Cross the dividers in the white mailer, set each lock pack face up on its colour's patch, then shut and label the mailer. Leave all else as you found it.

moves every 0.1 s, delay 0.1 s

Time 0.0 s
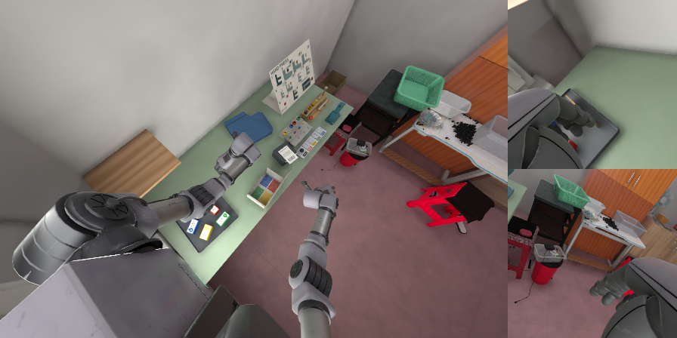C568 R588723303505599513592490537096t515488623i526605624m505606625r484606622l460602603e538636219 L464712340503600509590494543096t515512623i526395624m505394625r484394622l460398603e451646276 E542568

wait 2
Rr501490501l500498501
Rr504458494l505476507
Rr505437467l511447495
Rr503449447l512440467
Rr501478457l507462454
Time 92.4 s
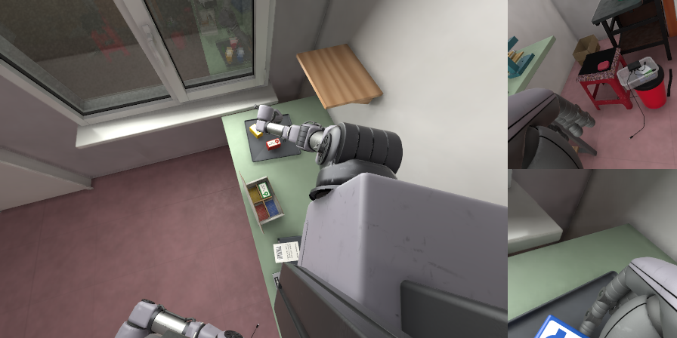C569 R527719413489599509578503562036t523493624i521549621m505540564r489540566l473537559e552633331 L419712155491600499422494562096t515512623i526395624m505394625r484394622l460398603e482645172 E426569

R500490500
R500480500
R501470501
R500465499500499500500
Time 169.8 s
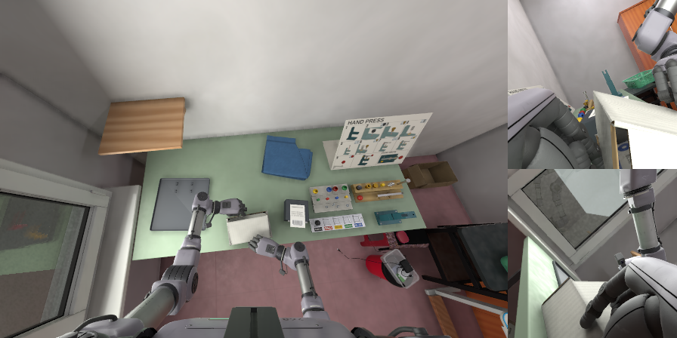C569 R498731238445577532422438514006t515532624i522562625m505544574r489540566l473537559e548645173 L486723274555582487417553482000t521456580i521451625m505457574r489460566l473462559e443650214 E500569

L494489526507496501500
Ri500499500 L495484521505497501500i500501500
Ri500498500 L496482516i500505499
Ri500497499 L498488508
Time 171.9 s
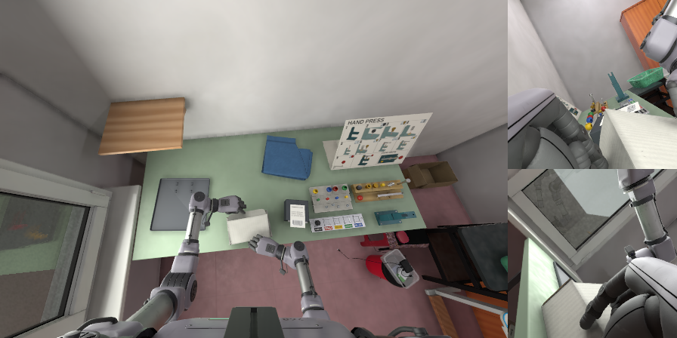C569 R498731238444577530422439514005t515532624i522561625m505544574r489540566l473537559e548645174 L486716275555582488417553482000t521456580i520452625m505457574r489460566l473462559e442651209 E500569

R501500502491493502500 L501511495495504499500
R500501502490492501500 L501512494496503499500
R500501501490492501500 L501510496
R499501502491493502500 L500508498
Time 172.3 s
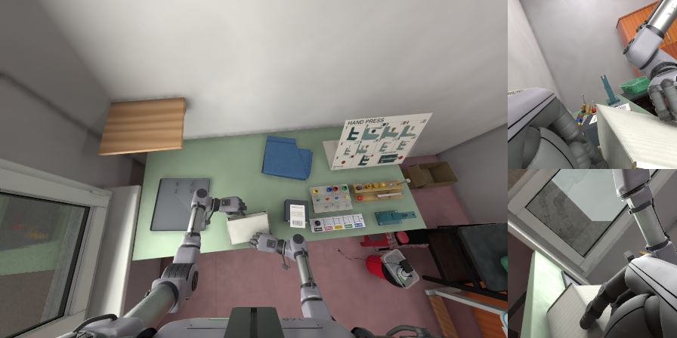C569 R498731239440579512422439514005t515532624i522561625m505544574r489540566l473537559e548648181 L486720273556580479417553483000t521456580i520455624m505457574r489460566l473462559e442650216 E500569

R499502503491494502500 L500506501
R499504504492494501500l500500502 L499506502
R499505505493494501500 L499505503
R498505505494496502500l500500503 L499504503
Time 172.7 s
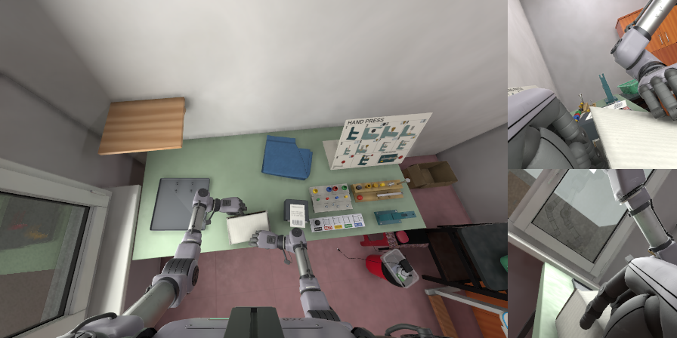C569 R498731238438579500422439514005t515532624i522561625m505544574r489540566l473538557e548649185 L486723273556580479417553483000t521456580i520456623m505457574r489460566l473462559e442650219 E500569

hold
R498504504497498501500l500500504
Li500497501
Rl500500505
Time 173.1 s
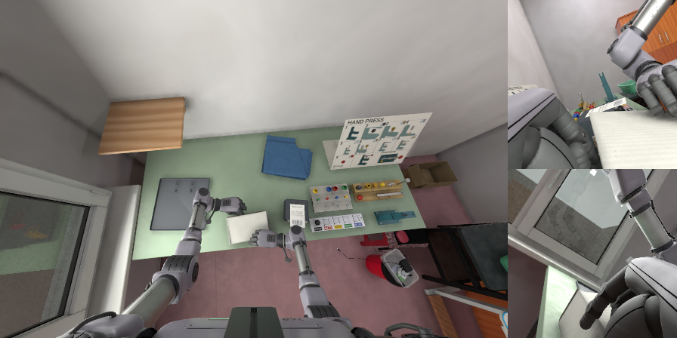C569 R498731238438578496422439514005t515532624i522561625m505544574r489540566l473538557e548649187 L486724273556580479417553483000t521457580i520456623m505457574r489460566l473462559e442649221 E500569

hold
Rr500499500l500500505 L499498502i500496501
Rl500500505 L498495507502498501500
Rl500500506 L497489511505497501500
Rr500499500 L498481507507496502500i500495502
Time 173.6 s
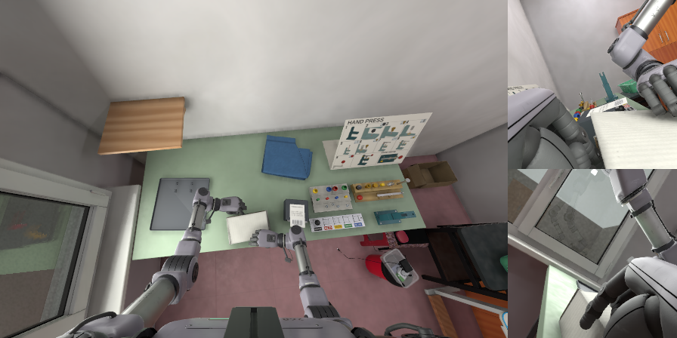C569 R498731238438578496422439513005t515532624i522561625m505544574r489540566l473537559e548649187 L486723275556581481417553482000t521457580i520455624m505457574r489460566l473462559e442650219 E500569

Rl500501505 L499474502508494502500i500497501
L500473495509493502500
L500477491509493501500i500501500
L502487484507493501500
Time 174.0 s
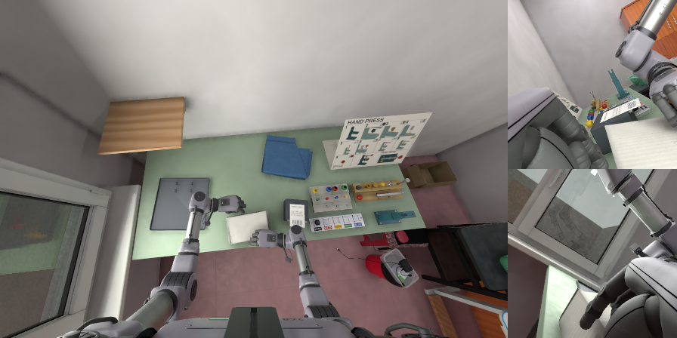C569 R499731238438578496422439513005t515532624i522561625m505544574r489540566l473537559e548649187 L486715275554584493417552482000t521456580i520452625m505457574r489460566l473462559e442651207 E500569

L504497479505493501500
L504505480504493500500
L502509487503495500500
L500511496
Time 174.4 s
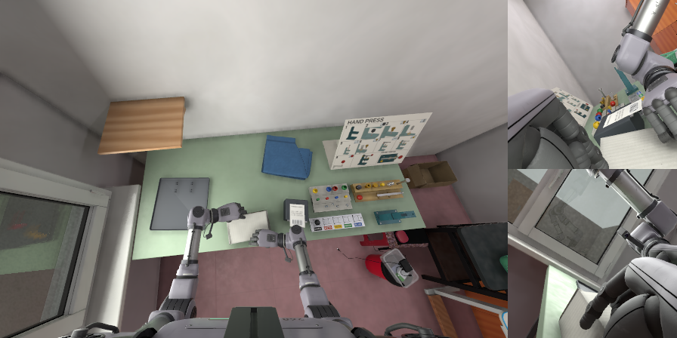C569 R499731238438578496422439513005t515532624i522561625m505544574r489540566l473537560e548649187 L487713267553585505418553478000t521456580i520454624m505457574r489460566l473462559e444650191 E500569

L498512502
L497512507
L497512506
L498512505
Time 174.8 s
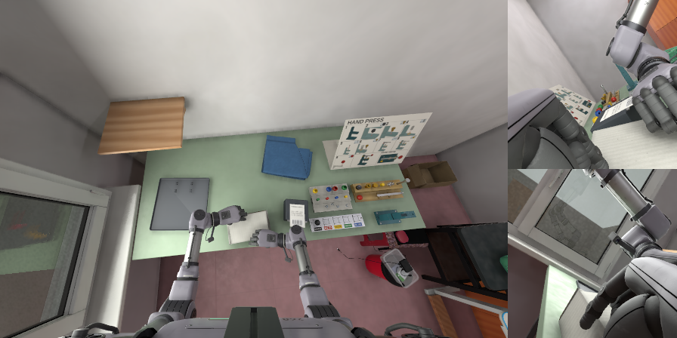C569 R499731238438578496422439513005t515532624i522561625m505544574r489540566l473538560e548649187 L487718267553584508419553477000t521456580i520454624m505457574r489460566l473462559e444650192 E500569

Rl500500502 L498512504i500499501
Rr500500502 L499513504
R498502502 L499514503
Rl500500497 L500515502
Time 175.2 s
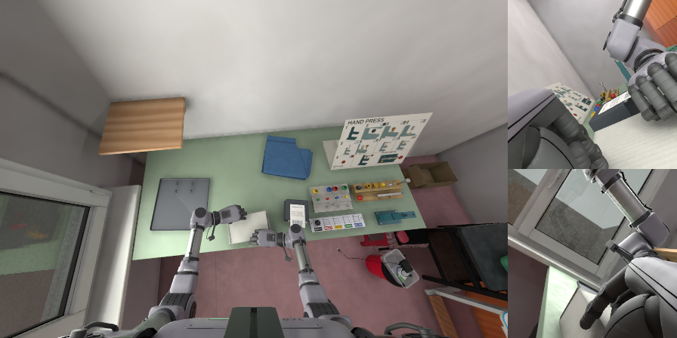C569 R498732239438578495422439514005t515532624i522561625m505544574r489540564l473538563e548650189 L487723268553584508419553477000t521456580i520452625m505457574r489460566l473462559e443651197 E500569

Rr500500503l500500496 L500513502
Rm500500501 L500509501i500503499
Rr500501501
Rm500500502 L500503500500499501500i500504499
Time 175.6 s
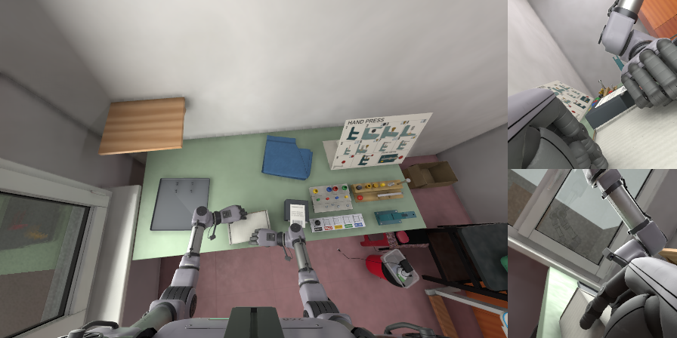C569 R498732239437578494422439514005t515532624i522561625m505544573r489539567l473538560e548650190 L487727269553584507419554477000t521456580i521451625m505457574r489460566l473462559e443651199 E500569

Li500502499
hold
R500500500r500500499 L500502501i500503499
R502496494 L500497501
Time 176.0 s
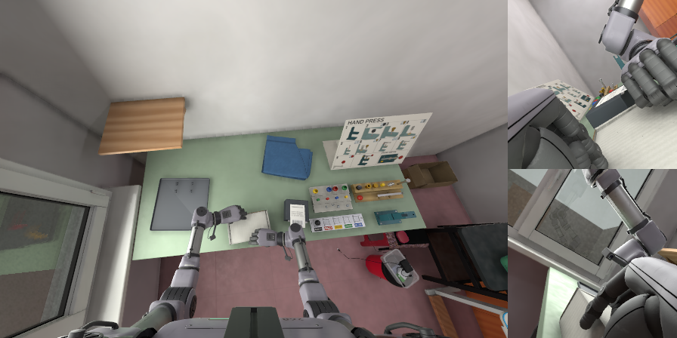C569 R498732239437578494422439514005t515532624i522561625m505544573r489540567l473538560e548650190 L487727269553584508419553476000t521456580i521451625m505457574r489460566l473462559e443651199 E500569

R506490489 L499490500
R513479491 L495483496501497501500
R518470500m500500499 L488480493501494503500i500499500
R520466511502501497500 L480478491501491504500
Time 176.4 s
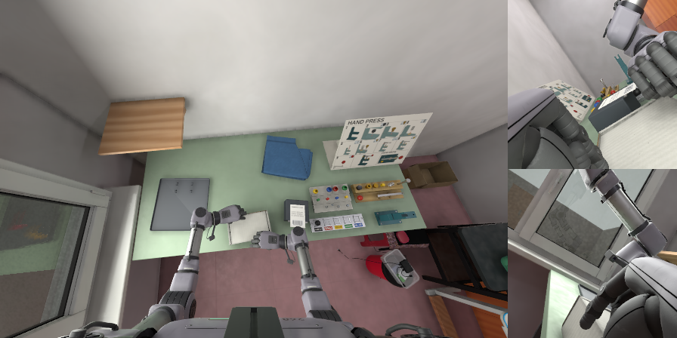C569 R502726236438578494422439514005t515532624i522561625m505544575r489540566l473538560e551648181 L485722268552585510419552475000t521456580i520454624m505457574r489460566l473462559e442650191 E500569

R521467521504501493500 L474476490501488505500
R519471528505501489500 L473476489501487505500i500501500
R517475533506501488500 L476478490500488504500i500500501
R513480529506501489500 L481483492500491503500
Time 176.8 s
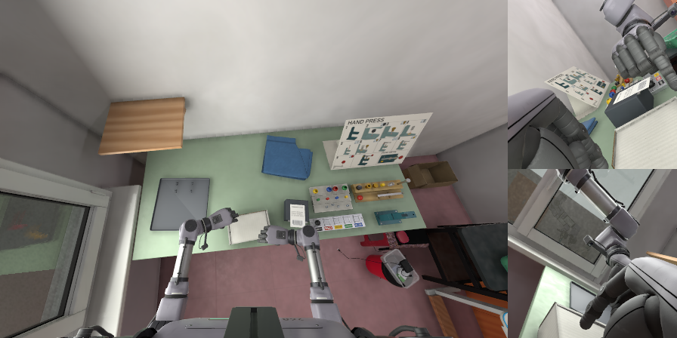C569 R510714244446584498417446512005t515532624i522561625m505544574r489540566l473538560e553647176 L475713264544588518420547463000t521456580i520453624m505457574r489460566l473462559e437647178 E500569

R510485522505501491500 L486488494501494503500
R506492512503501495500 L492493496501496502500
hold
L500500500500500500500
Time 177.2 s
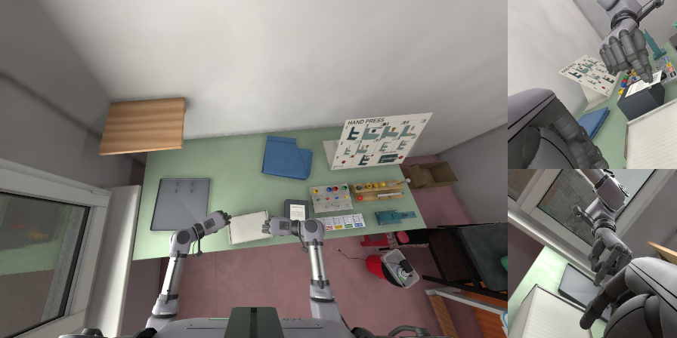C569 R515708254457590505411456510005t515532624i522561625m505544574r489540566l473538560e552647178 L469707262538590522422544455000t521456580i520454624m505457574r489460566l473462559e433643169 E500569

hold
hold
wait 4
Lt500500502i500496501m500500501
Lt499502517i502481505m500499512
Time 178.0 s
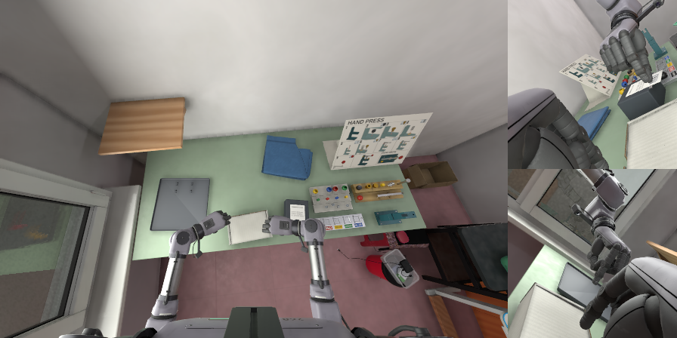C569 R515708254456590505411456510005t515532624i522561625m505544574r489540566l473538560e552647177 L469707262538590522422544455000t521456580i520454624m505457574r489460566l473462559e432643169 E500569

Lt497518538i503466505m500485535
Lt495546540i505448500m500463546
Lt496550525m500443536
Lt498538506i503473495m500453516
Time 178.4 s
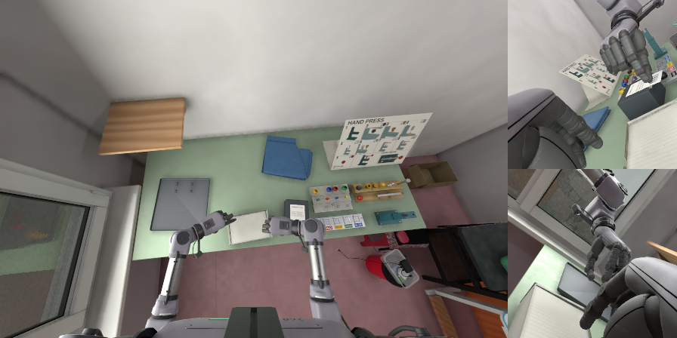C569 R515708254456590505411456510005t515532624i522561625m505544574r489540566l473538560e552647178 L469708262538590522422544455064t516494625i525408628m505423623r489460566l473462559e432643169 E500569

Lt499518498i501486496m500472502
Lm500489499
hold
hold
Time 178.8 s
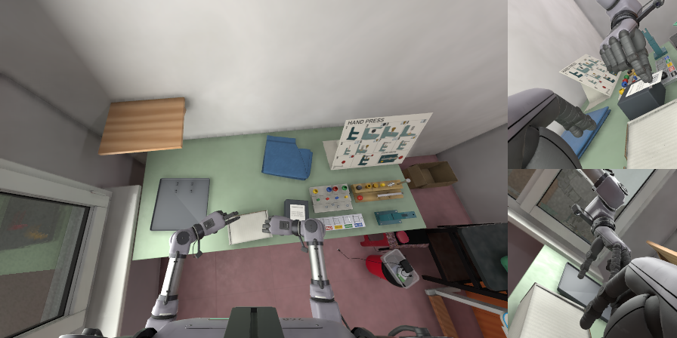C569 R515708254456590505411456510005t515532624i522561625m505544574r489540566l473538560e552647178 L469708262538590522422544455096t515512623i526398625m505394625r489460566l473462559e433643169 E500569

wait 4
Rt506502500i501506502m500500502
Rt529514496i502526502m500501518r500499508l500500502
Rt546532483i506559490m500533547r500509534l500500516
Rt543548468i507566478m500587540r496552553l495525541
Rt518554458i505550475m500604507r492593530l486570534
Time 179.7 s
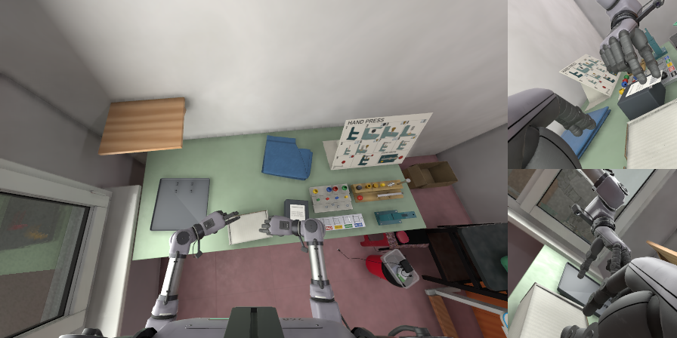C569 R515708254457590505411456510008t544545621i524589627m505547597r489539579l473537564e552647178 L469708262538590522422544455096t515512623i526397625m505394625r489460566l473462559e432643169 E500569

Rt494543465i503524482m500576480r492592496l483583506
Rt490522482m500523487r496546485l489552490
Rt492507496i500499500m500502498r499511493
Rt498492507i497476518m500478514r501491506l500500499
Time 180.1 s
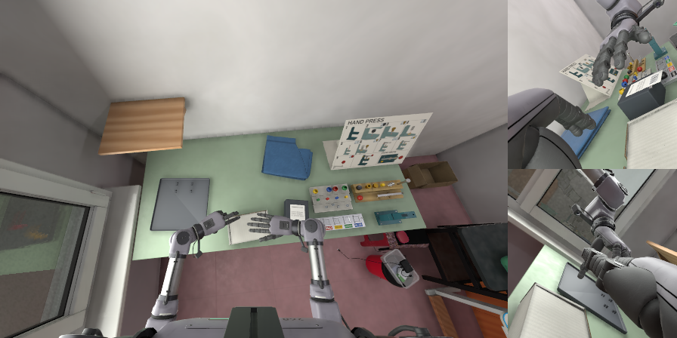C569 R515708254456590505411456510028t561600576i530639602m505649606r481636605l457615592e552647177 L469708262538590522422544455096t515512623i526397625m505394625r489460566l473462559e432643169 E500569

Rt492478512i494444527m500427512r505452515l504482509
Rt482464511i492422520m500403478r508414490l513441505
Rt469455500i494436506m500426456r506420459l515428479
Rt471463493i497463497m500469457r503455448l510447459
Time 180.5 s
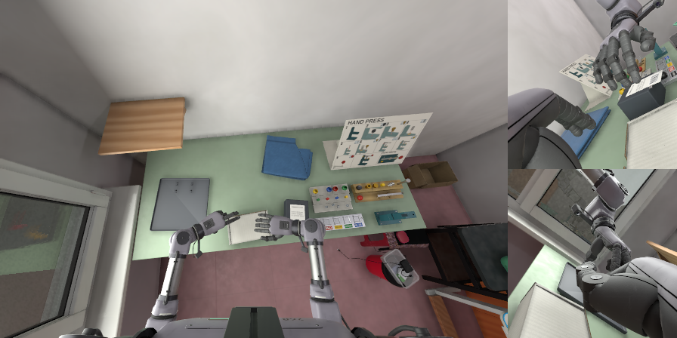C569 R515708254457590505411456510000t551582587i524588629m505574619r486584619l463591602e552647178 L469708262538590522422544455096t515512623i526397625m505394625r489460566l473462559e432643169 E500569

Rt482480494i499488497l504480464
Rt492493496i500497499m500498493
Rt496497498i500496499r500500496l500499495
Rt498497498i500496499m500500498
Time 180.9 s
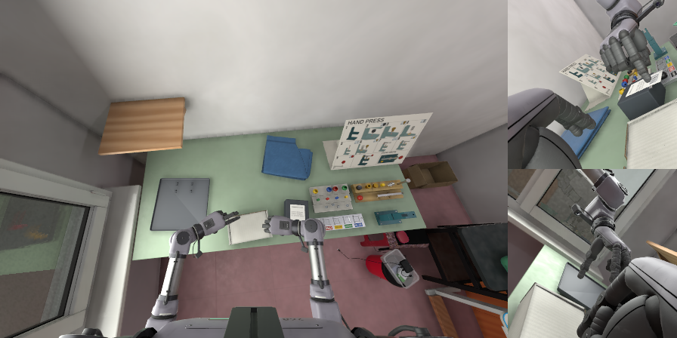C569 R515708254456590505411456510000t523547582i521551626m505543576r489540568l473538561e552647178 L469708262538590522422544455096t515512623i526397625m505394625r489460566l473462559e432643169 E500569

hold
hold
hold
L492501503500492500500t500490502i500502500m500504500
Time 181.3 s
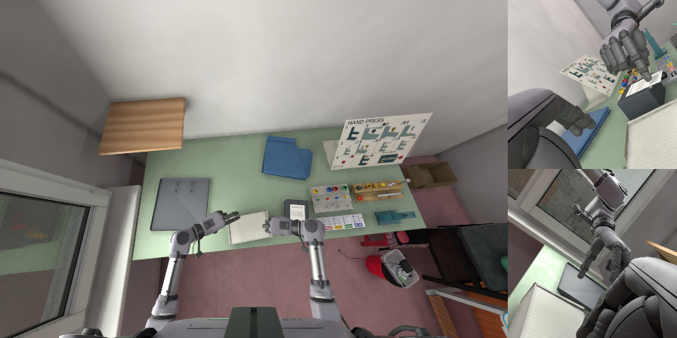C569 R515708254456590505411456510000t521544580i520548625m505543574r489540566l473537560e552647178 L469708262538590522422544455096t515512623i526397625m505394625r489460566l473462559e432643169 E500569

L484502507500483499500t500487502i499506500m500507500
R499500499 L475498511501476499500t500485501i499508500m500510500
L470493516502471499500t500487500i499507499m500511500
L466485521502470499500t500488500i499507499m500511500
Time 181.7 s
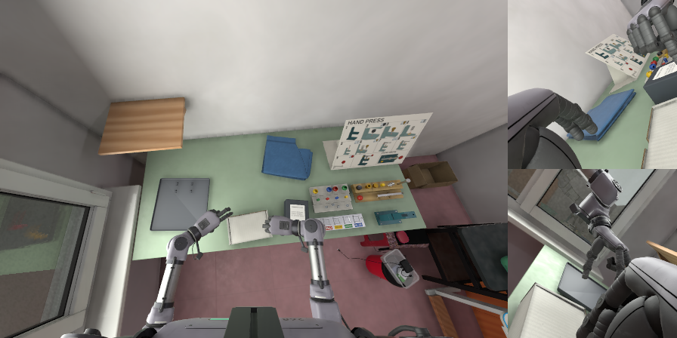C569 R515708253456590505411456510000t521544580i520548625m505543574r489540566l473537560e552647177 L459707267530589534441546433075t515495624i525406626m505404625r489460566l473462559e430640164 E500569

L465477524502470499500t500489500i499509500m500511500
L466470526502473499500t500489500i499510500m500511500
L468466526502476500500t500489500i499511500m500511500
L469464527502477500500t500490500i499511500m500511500
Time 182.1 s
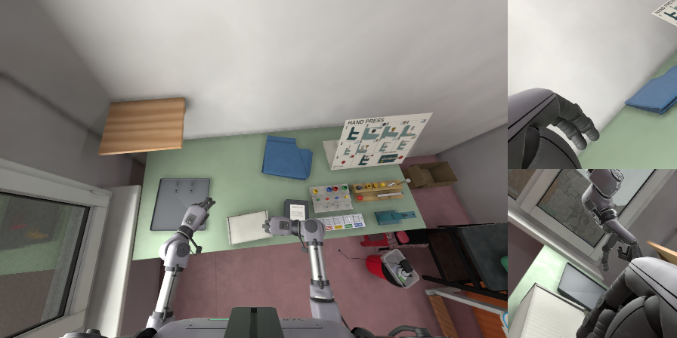C569 R515708253456590505411456510000t521544580i520548625m505543574r489540566l473537560e552647177 L444695278517588545471548417049t515482624i524418626m505418625r489460566l473462559e433639161 E500569

L471466525502478500500t500491500i499511500m500511500
L476476520502479501500t500493500i499511500m500511500
L482490513502481501500t500498500i499506500m500507500
L485497510501481501500t500498500i499506500m500505500
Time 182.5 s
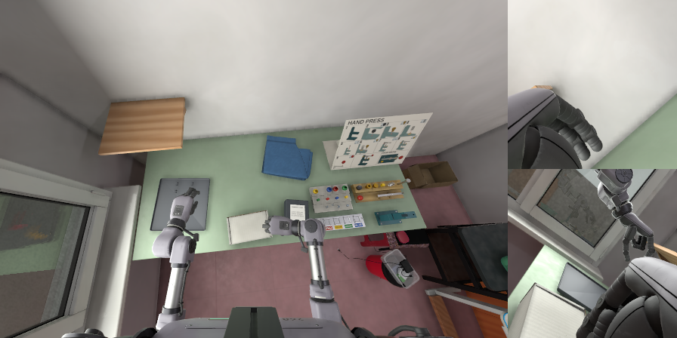C569 R515708254456590505411456510000t521544580i520548625m505543574r489540566l473537560e552647177 L434685286504587549493549413028t515473624i523430626m505430625r489460566l473462559e440641163 E500569

L485499509501482501500i500502500m500501500
L490503505501486501500t501486496i499508498m500506498r500500498l500500499
L497508501501491501500t500499500i500501500m500502500r500500499l500501500
L500509500501493500500t500492498i500505499m500504499r500500499l500500499
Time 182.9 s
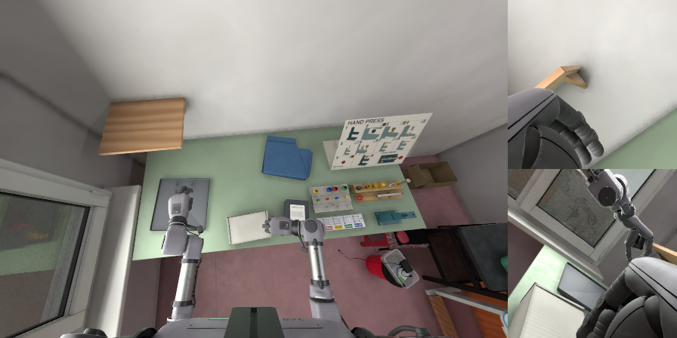C569 R515708254456590505411456510000t521544580i520548625m505543574r489540566l473537560e552647177 L428686288493587549512550414015t516466623i522437625m505435624r489460565l473462559e445642166 E500569

L500509501501493500500t499506502i500497501m500499501r500500501l500500501
L498509501502492500500
L498509501502492500500m500498501
L497509500501492500500i500499500
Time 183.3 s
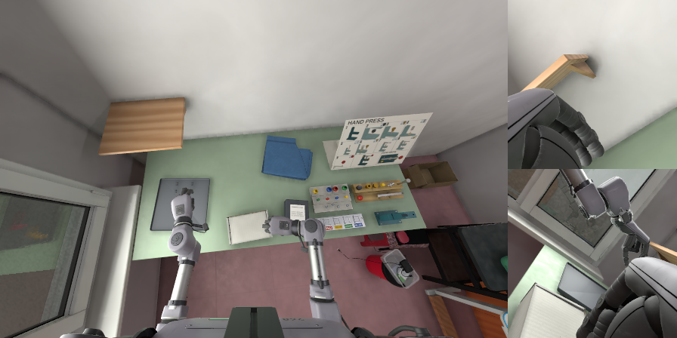C569 R515708253457590505411456510000t521544580i520548625m505543574r489540566l473537560e552647177 L428691289487586549521551417020t515470624i522435625m505435625r489460566l473462560e439642167 E500569

L497515499500490499500
L497531495501484500500
L498542492501480500500
L501540492501482500500
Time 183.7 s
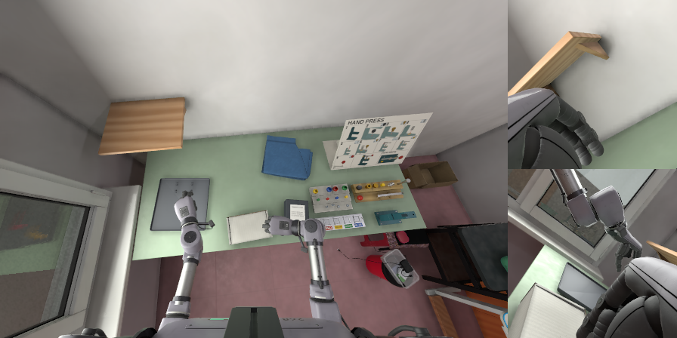C569 R515708253457590505411456510000t521544580i520548625m505543574r489540566l473537560e552647177 L426703287476585546540552425022t515471625i522434625m505435625r489460566l473462560e442645171 E500569

L502529494501488500500
L500514496
L499504498500498500500
hold
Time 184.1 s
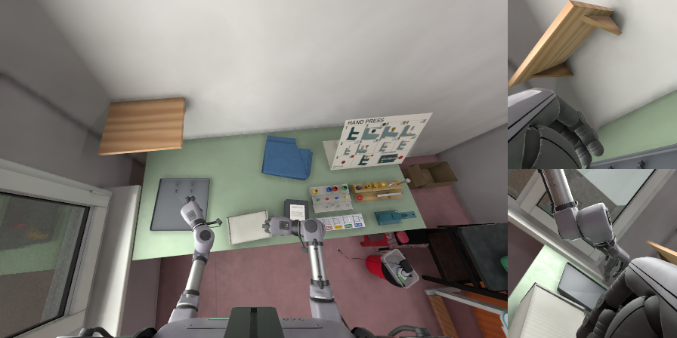C569 R515708253457590505411456510000t521544580i520548625m505543574r489540566l473537560e552647177 L426710285470585544547553430022t515471625i522434625m505435625r489460566l473462560e445646175 E500569

hold
B499500500
L500500500 B494498499
B487494497
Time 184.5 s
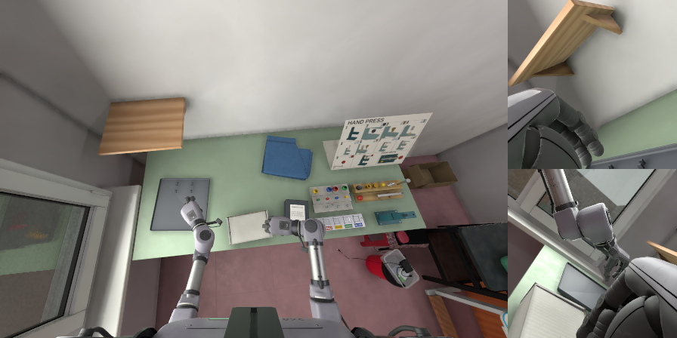C569 R515708254456590505411456510000t521544580i520548625m505543574r489540566l473537560e552647178 L426710285470585544548553430022t515471625i522434625m505435625r489460566l473462560e445646175 E500569

B477489495
B469486493
B461483491
B454480489
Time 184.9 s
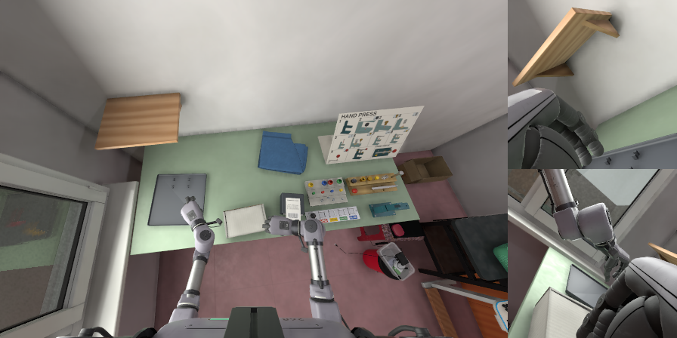C569 R515708254456590505411456510000t521544580i520548625m505543574r489540566l473537560e551647180 L426710285470585544548553430022t515471625i522434625m505435625r489460566l473462560e445646177 E500569

B448477488
B443475487
B439474486
B437473486
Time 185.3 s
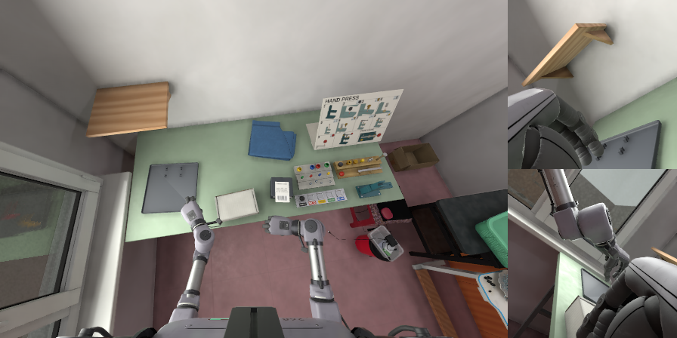C569 R515708254456590505411456510000t521544580i520548625m505543574r489540566l473537560e550647181 L426710285470585544548553430022t515471625i522434625m505435625r489460566l473462560e444646178 E500569

B436472486
B436472485
B436472485
B438473486
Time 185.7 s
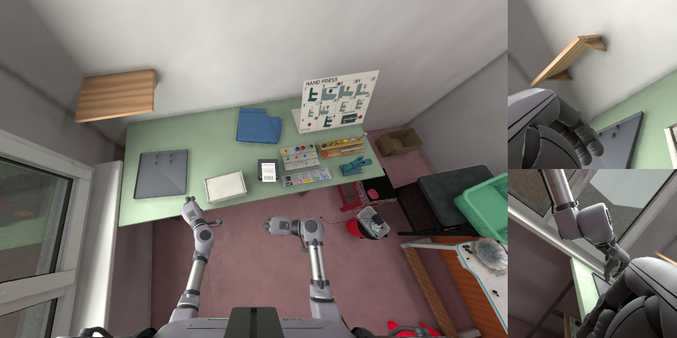C569 R515708253457590505411456510000t521544580i520548625m505543574r489540566l473537560e550647181 L426710285470585544548553430022t515471625i522434625m505435625r489460566l473462560e444646178 E500569

B442475487
B447477488
B452479489
B458481490
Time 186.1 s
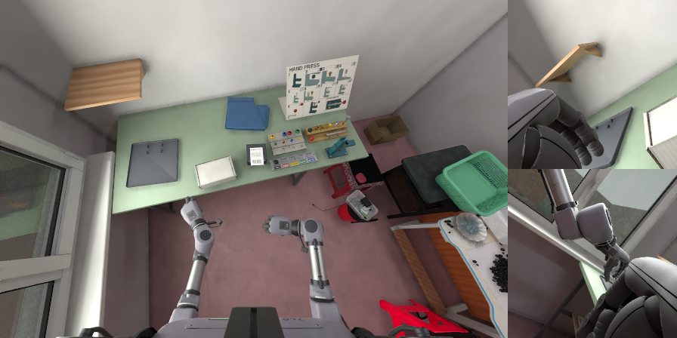C569 R515708253456590505411456510000t521544580i520548625m505543574r489540566l473537560e551647180 L426710285470585544548553430022t515471625i522434625m505435625r489460566l473462560e444646177 E500569

B465484492
B473488494
B482492496
B491496498
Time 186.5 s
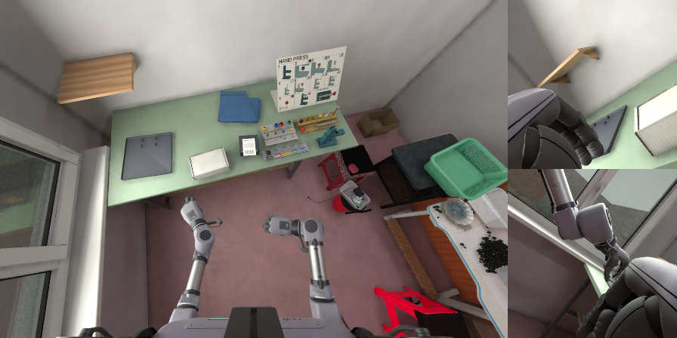C569 R515708253456590505411456510000t521544580i520548625m505543574r489540566l473537560e552647178 L426710284470585544548553430022t515471625i522434625m505435625r489460566l473462560e445646175 E500569

B500499495
B511500485
B521500470
B531499456
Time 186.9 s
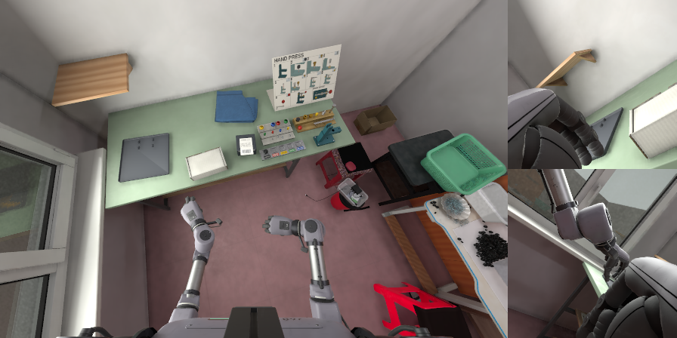C569 R515708253456590505411456510000t521544580i520548625m505543574r489540566l473537560e552647177 L426710285470585544548553430022t515471625i522434625m505435625r489460566l473462560e445646175 E500569

B539498443
B546497434
B549497429
B550496426
